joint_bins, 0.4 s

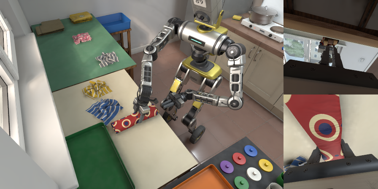R joints 77 -6 -92 37 70 -71 61, 606 -7 19, 25 -6 -97, 25 97 0, 54. L joints 20 32 -81 105 -72 -62 104, 419 45 22, 97 -25 0, 25 97 1, 10. Torso joints 375. Base. Camera 1061 494 919, -49 -50 -72, -72 70 0

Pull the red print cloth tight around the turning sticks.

128 128 128 127 128 129 128 108 128 128 128 128 128 128 128 24 128 128 128 128
